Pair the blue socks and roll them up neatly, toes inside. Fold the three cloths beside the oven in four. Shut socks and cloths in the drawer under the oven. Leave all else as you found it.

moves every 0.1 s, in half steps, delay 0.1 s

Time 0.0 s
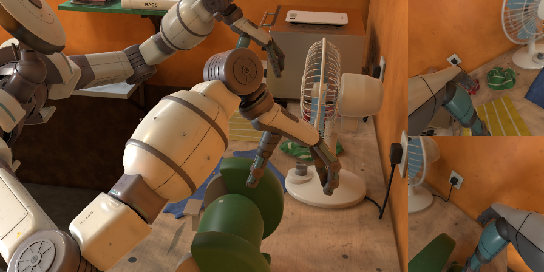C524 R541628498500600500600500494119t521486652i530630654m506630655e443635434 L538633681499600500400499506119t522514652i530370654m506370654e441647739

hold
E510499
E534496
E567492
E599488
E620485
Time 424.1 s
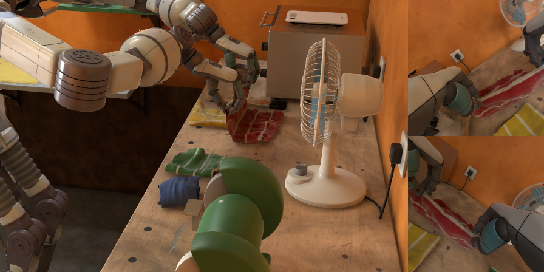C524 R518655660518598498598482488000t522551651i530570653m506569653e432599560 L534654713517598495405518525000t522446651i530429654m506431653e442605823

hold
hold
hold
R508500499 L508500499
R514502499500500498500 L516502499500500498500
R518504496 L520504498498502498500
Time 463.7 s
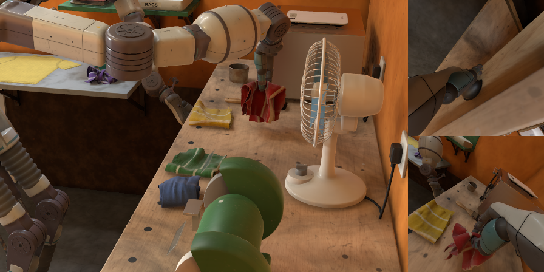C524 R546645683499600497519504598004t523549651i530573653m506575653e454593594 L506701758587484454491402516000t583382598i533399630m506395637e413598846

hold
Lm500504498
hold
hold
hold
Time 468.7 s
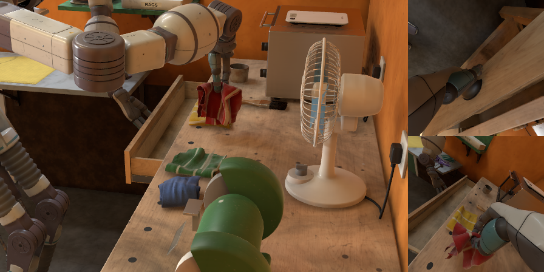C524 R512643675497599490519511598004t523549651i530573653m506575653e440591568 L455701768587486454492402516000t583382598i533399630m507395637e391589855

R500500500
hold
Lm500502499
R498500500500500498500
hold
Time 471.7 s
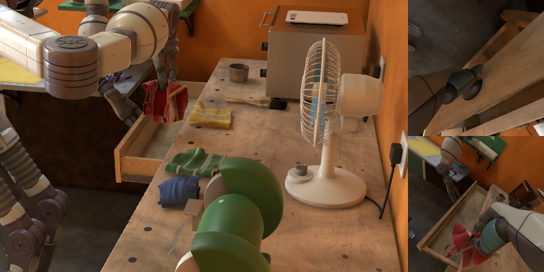C524 R467644679499599490519511598004t523549651i530573653m506575653e427590552 L446701770587486454492402516000t583382598i533399630m507395637e389588856

R457530514e496518500 L486496503m499502499
R467534513e498520502 L488496503i499505499
R477536510e498522504 L488496503
R483536508e498522504 L488496503
R489534507e500520504 L488496501
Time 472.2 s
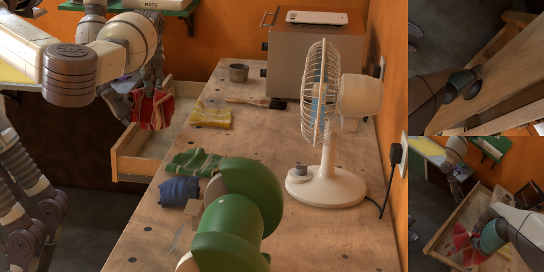C524 R458652682498599490519511598004t523549651i530573653m506575653e427595552 L443701770587485454492402516000t583382598i533399630m506395637e388587856

R494532504e500518504 L488496501500500502500i500506498
R498526504 L488496501
R500518502 L490496501m500502499
R498508500
Lm500502499
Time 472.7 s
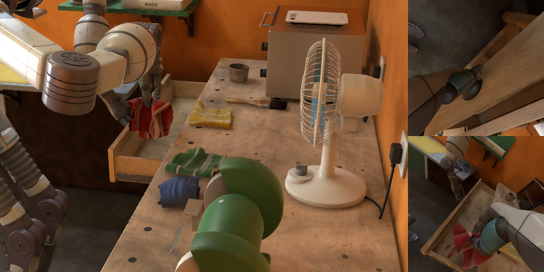C524 R457660683498599490519511598004t523549651i530573653m506575653e427599553 L441701771588486454492402516000t583382598i533399629m507395637e388587856

Li500506499
hold
hold
hold
hold
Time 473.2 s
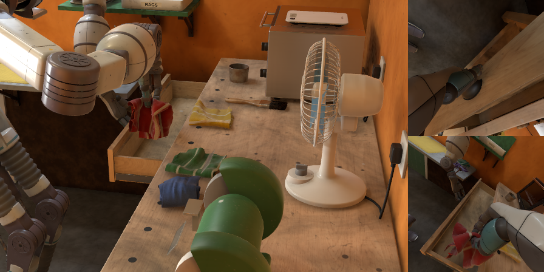C524 R457660683498599490519510598004t523549651i530573653m506575653e427599553 L441701771588486454492402516000t583382598i533399630m507395637e388587856

hold
hold
Lm500503500
Li499507499
hold
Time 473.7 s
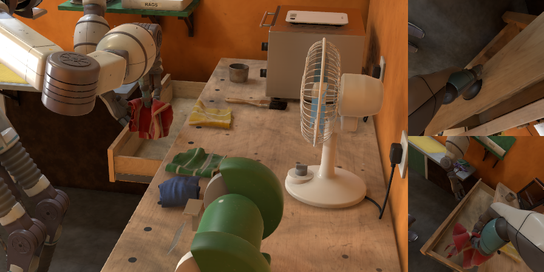C524 R457660683498599490519510598004t523549651i530573653m506575653e427599553 L441701771588486454492402516000t583382598i533399630m507395637e388587856

R500500500
R500508502
R498514504 Lm500502499
R499520506
R501522506
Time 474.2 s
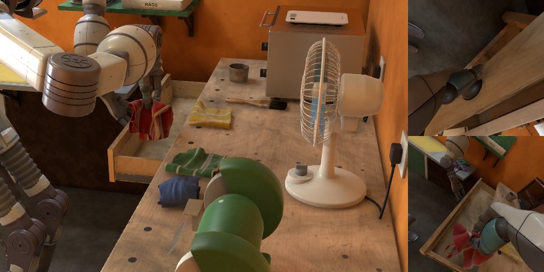C524 R457662684498599490519511598004t523549651i530573653m506575653e427601554 L441701771588486454493402516000t583382598i533399630m507395638e388587856

R501524506
R501524508
R501526508
R499528506 Li500507498
R498530504498500500500
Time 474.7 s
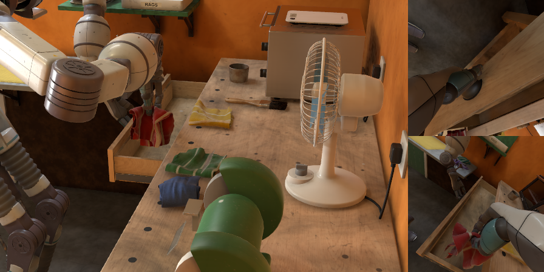C524 R458670686498599490519511598004t523549651i530573653m506575653e428605556 L441701771588486454493402516000t583382598i533399630m507395637e388587856

R500534504496500500500e509508513
R500536504494500501500
R500536504494500501500
R498538504494500501500
R498538504494500501500 Lm499502499
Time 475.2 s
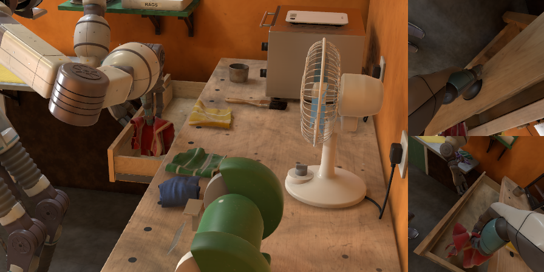C524 R458679687497599485519515597004t522549651i530573653m506575653e430609560 L441702771588486454493402517000t583382598i533399630m507395637e388587856

R499538506494500501500
R501538510494500501500
R501538516494500501500
R504534522494500501500
R505528530494500501500e525510540
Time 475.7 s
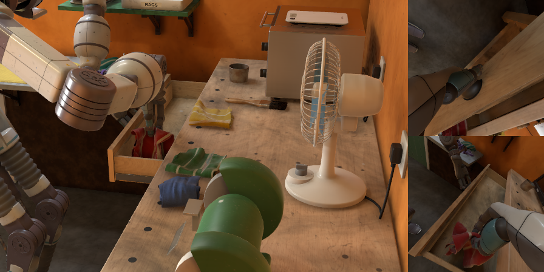C524 R458690690496598479519521596004t522549651i530573653m506575653e433614567 L441702771588486454493402516000t583382598i533399630m507395637e388587856

R505522536494500501500
R505520538494500501500i500494499 Lm500501500
R505520540494498501500
R507520538494500501500
R507520536494500501500t500507498m500498499
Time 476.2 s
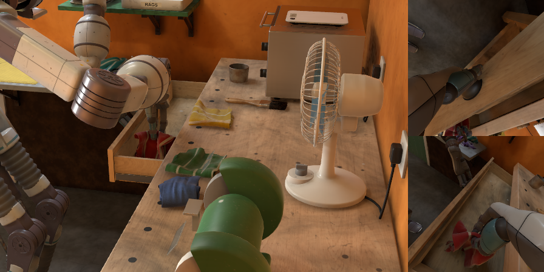C524 R461697700494596473518528594004t522549651i530572654m506575653e441617580 L441701771588486454493402516000t583382598i533399630m507395638e388587856

R505522534494500501500
R505522532494500501500i499494498m500498500
R503524532494500501500
R503524530496500500500e516506541
R504524528496500500500i500493498m500498499e513506537
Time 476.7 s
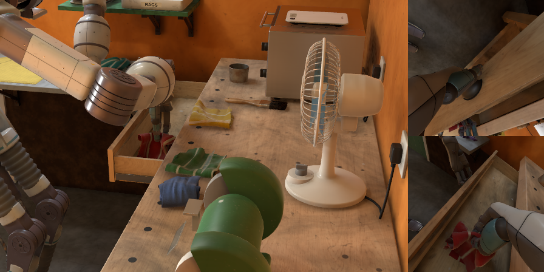C524 R462702708493594468518533593004t522549651i529573654m506574653e445620592 L441701771588486454493402516000t583382598i533399630m507395638e388587856

R506520526496500498500
R502522524496500500500t501508498 Lm500502499
R504520522496500500500
R504520522496500500500m500498500
R504518520496500498500
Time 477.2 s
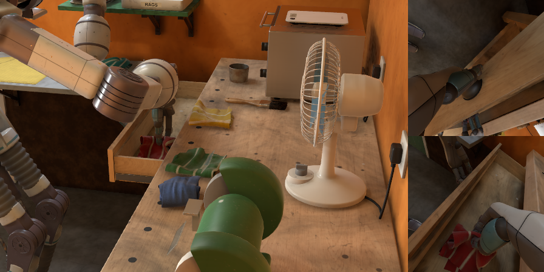C524 R463708715492593464518537591003t522549652i530572654m506574653e447623602 L441701771588486454493402516000t583382598i533399630m507395637e388587856

R502518518496498500500t501509497i500492497m500497499
R501516516496500500500
R501516514 Lm499501499
R501512512498500500500
R501506506
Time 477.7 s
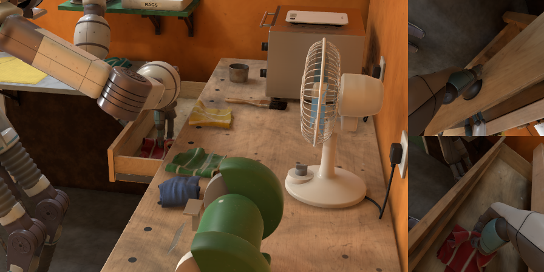C524 R464713719492592461518540590003t522549652i530572654m505574654e448626609 L441701771588486454493402517000t583382598i533399630m507395637e388587856

hold
R498500500
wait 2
Rt500508498i500493498
hold
R500500504t500504499i500495499m501498500
R501500508t500497500i500499499m501500500
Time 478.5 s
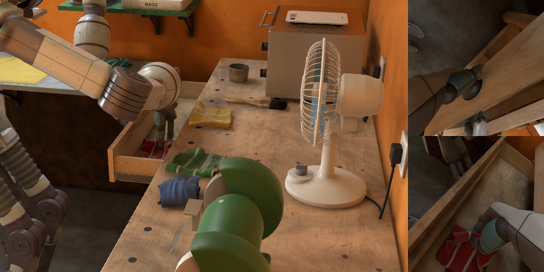C524 R464714720492591460517541590004t522549652i530572654m506574654e448626609 L441701771588486454492402516000t583382598i533399630m507395637e388587856

R501500512t499491501i500503500m500502501 Lm500502500
R501500512502500498500t499493501i500502500m500501500
R501502510t500492501i500505501m500504501
R501502510502500500500t500497500i500503500m500502500
R501500508504500500500t500495500i500505500m500505500
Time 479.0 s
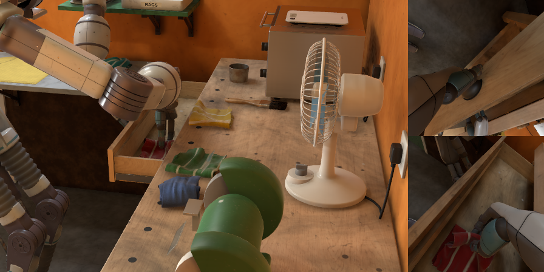C524 R465715723492592461518540590017t521539653i530577654m506577655e448627612 L441701771588486454493402516000t583382598i533399630m507395638e388587856

R501496508508500499500t500499500i500501500m500501500
R501496506510500497500t500496500i500504500m500504500 Li499507499m500501499
R500496504510500497500t500498500i500502500m500502500
R501496506510500499500t500495500i500505500m500505500e497500488
R501496506508500499500t500498500i500502500m500502500
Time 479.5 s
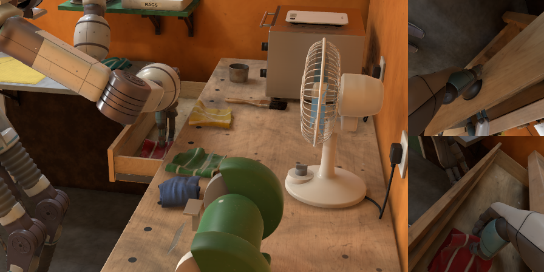C524 R465714725493595469518532593027t521535653i530581654m506582654e447628609 L441701771588486454493402516000t583382598i533399630m507395637e388587856

R501496506508500497500t500496500i500504500m500504500
R499498506508500497500t500497500m500503500
hold
R500498500502500500500 Li500507498
hold
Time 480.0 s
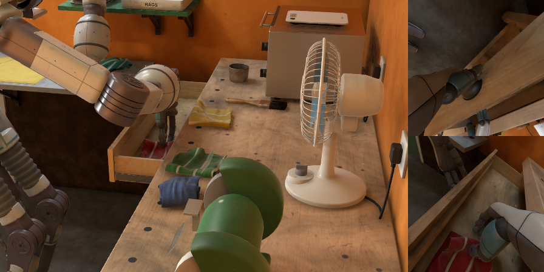C524 R466713727495596473518527595034t521531653i530585654m506586654e446629607 L441701771588486454493402516000t583382598i533399630m507395637e388587856

hold
R498494500t501498500i500502500m500501500
R498490500
R498488498502502500500t500497500i500503500m500503500
R496486498502504498500m500502500
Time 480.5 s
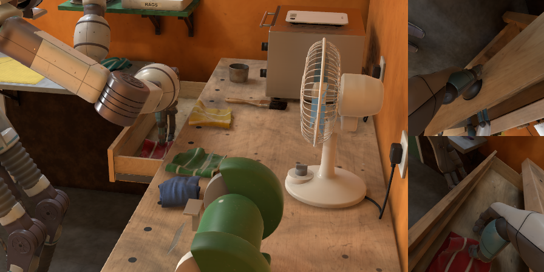C524 R466712727495596474519526595038t521529653i530587654m506587654e446628607 L441701771588486454493402517000t583382598i533399630m507395637e388587856

R494484497502510498500t500497500i499502500m500503500 L496496500
R494482497502516496500 L494496501
R494482495504520496500t500497500i500502500m500502500 L492496501
R493480493504522496500t500498500 L490496501
R491480489504522496500t500498500i500503500m500502500 L490496503
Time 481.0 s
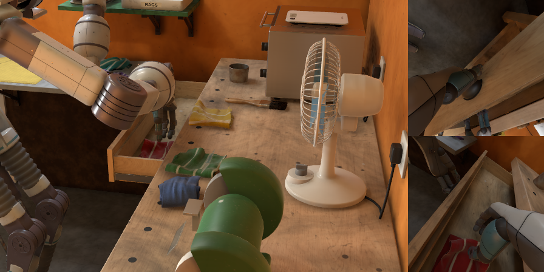C524 R464707726494597477534523591045t521525653i530590654m506591655e444630602 L440702771588486454493402517000t583382598i533399630m507395637e388587856

R489480487505522494500i500502500 L490494503
R489482485505524494500t500498500i500502500m500502500 L488494503
R486484481503526494500e482512473 L488496501
R486486479505528494500t500497500i500502500m500503500e480514474 L488496501m499502500
R486488477505528494500t500498500m500501500 L490496503
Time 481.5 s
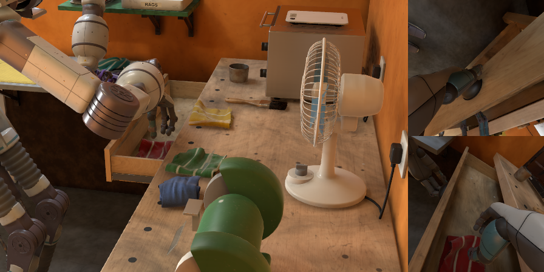C524 R461702722495599484556516581050t521523653i530593654m506594655e439633594 L438701771588486454492402517000t583382598i533399630m507395637e387587856

R484492475505528494500t500497500i500503500m500502500 L490496501
R486492473505530494500i500502500 L490494501
R486496471503530494500t501497500i500502500m500503500 L490496501
R487498471503530492500 L490496501
R487500471505530492500i500501500e470526480 L492494501
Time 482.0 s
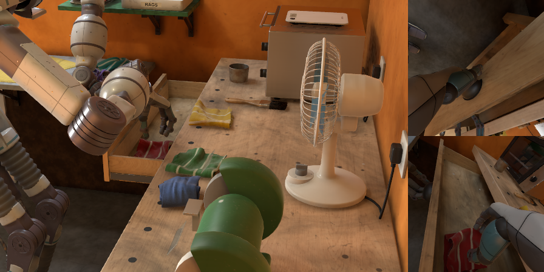C524 R458701714498600491579507561058t522519653i530597654m506597655e431641587 L436702772587486454492402516000t583382598i533399630m506395638e387587856

R487502471505530494500 L492494501
R487504471503530494500
R489508471503528494500 L496496500m500502499
R492510473505528494500
R494510474505528492500
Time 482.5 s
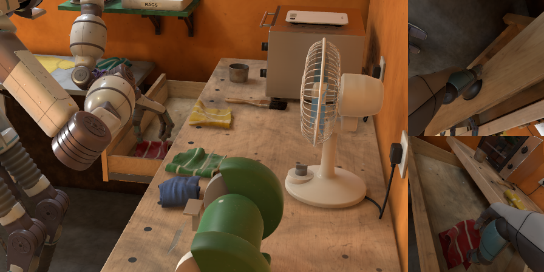C524 R456702707501600496592501539058t522519653i530597654m506598655e421649582 L436702772587486454493402516000t583382598i533399630m507395638e387587856

R494512474503528492500e471524494
R496512476503526494500 Lm500501499
R500512478503526494500
R500514480504524496500
R502514482503522494500
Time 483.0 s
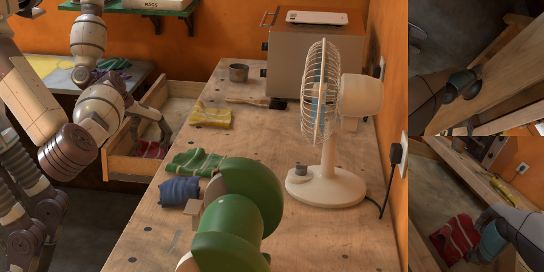C524 R455706701506600500599494515058t522519653i530597654m506598655e413656581 L436702772588486454493402516000t583382598i533399630m507395637e387587856

R503514484501520494500
R503512486502514496500e490508501
R505512490
R507510491500502500500
R507510491
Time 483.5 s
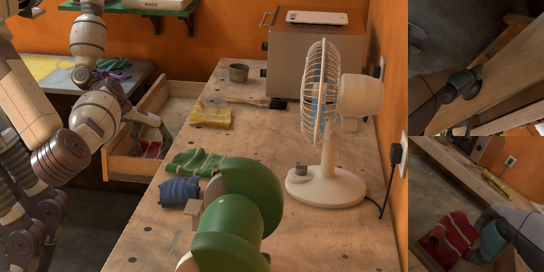C524 R457709697509600501600491504058t522519653i530597654m506598655e410658581 L436702772588486454493402517000t583382598i533399630m507395637e387587856

R507508493
R506508496 Li499507499
hold
hold
hold
R500502500t500501500i500499500m500499500
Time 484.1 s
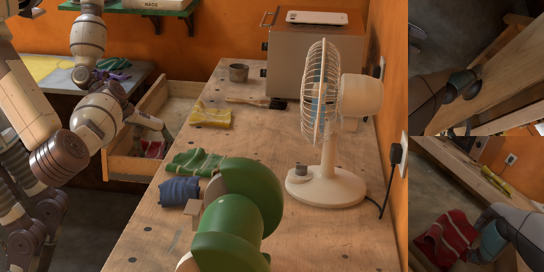C524 R458711696509600501600491504058t522519653i530597654m506598655e409658580 L436702772588486454493402516000t583382598i533399630m507395637e387587856

R500506500
R500510500500498502500
R500512500 Li500507499
R500514498500500502500
R500516498500500502500 Lm500501500
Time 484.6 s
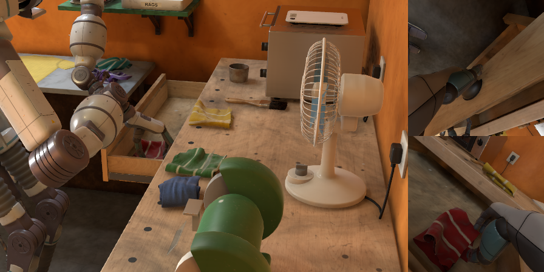C524 R459714696507600501600493505057t522519653i530596654m506597655e408659580 L436702772588486454493402516000t583382598i533399630m507395637e387587856

R502516500500498502500
R500514500500498502500
R500510500e504496500 Li500507498
R500508500500500502500
hold
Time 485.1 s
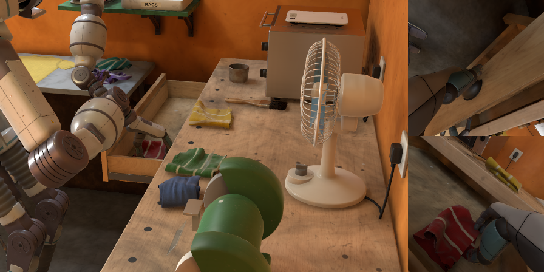C524 R459717696505600501600495506057t522519653i530596654m506597655e409659580 L435702772588486454493402517000t583382598i533399630m507395638e387587856

hold
R498502498t500498501i500502501m500501500 Li499507498
R496502500500502500500i500503501m500502500
R494502501500504500500t500496500i500504500m500503500
R494502501500504500500t500497500i500502499m500501500 Lm499501499
R494502501500504500500t500493500i500505499m500503500
